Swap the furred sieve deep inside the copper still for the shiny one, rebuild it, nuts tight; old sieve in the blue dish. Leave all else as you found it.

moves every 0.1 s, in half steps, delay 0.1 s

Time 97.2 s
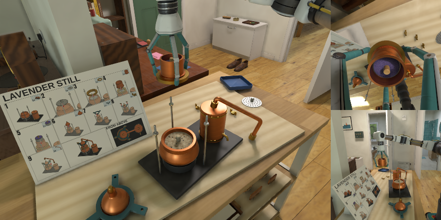C535 R498588423501600499595499469108t500442699i553531700m447531700e586526411

R498612569
R498622552
R499628537
R499632526m535480496
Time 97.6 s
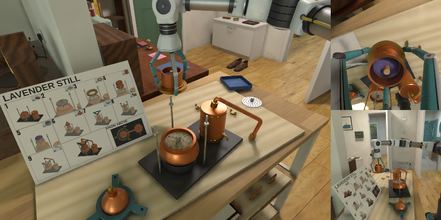C535 R498609433501600499595499469108t500442699i553532699m447531699e585536412

R499630515
R499622509
R499596503
R500566500
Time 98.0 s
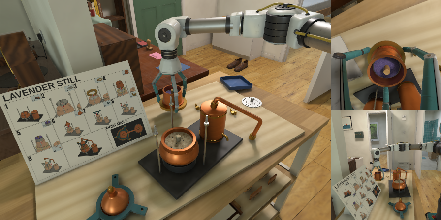C535 R498628435501600500595499469108t500442699i553532699m447531700e584547412

R501542497
R502528495
R500516496
hold
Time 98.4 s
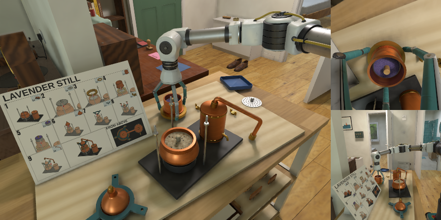C535 R498635435500600500595500469108t500442699i553532699m447531700e584550412

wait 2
R500498496t500519499i473485498m527485498
Rt500506500i491495500m509495500
Rt500499500i501500500m499500500
Rt500499500i501501500m499501500
Rt500499500i501501500m499501500
Rt500498500i501501500m498501500
